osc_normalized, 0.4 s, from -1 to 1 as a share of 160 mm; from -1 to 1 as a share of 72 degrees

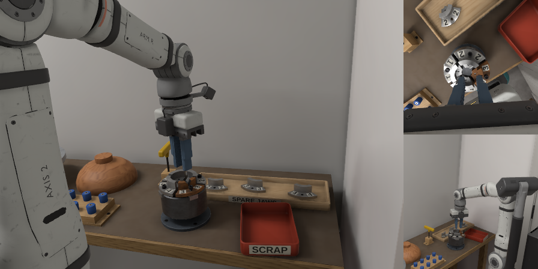R 420 -37 144, -1 0 -100, -49 -87 0, 21. Camera -198 -310 438, 89 32 -32, 31 -95 -8

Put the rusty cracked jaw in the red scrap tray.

[-0.075, -0.054, -0.162, 0.001, -0.003, -0.136, 0.62]
